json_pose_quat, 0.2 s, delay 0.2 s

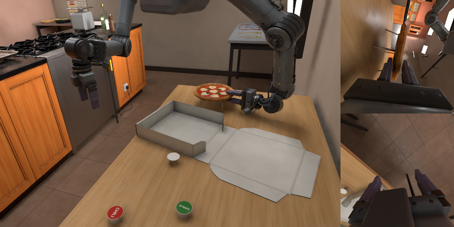R 463 19 164, 0 0 -100, 0 -100 0, 94. L -127 256 69, 15 -99 -5, 1 -5 100, 28. Base. Camera 767 894 563, -55 -68 -48, -76 65 -5
{"right": {"position": [0.463, 0.019, 0.164], "rotation": [0.000, -1.000, 0.000, 0.000], "gripper": 0.094}, "left": {"position": [-0.127, 0.256, 0.069], "rotation": [0.686, 0.723, 0.055, 0.053], "gripper": 0.028}, "base": [0.000, 0.000, 0.000]}

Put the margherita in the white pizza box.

{"left": {"gripper": 0.020}}
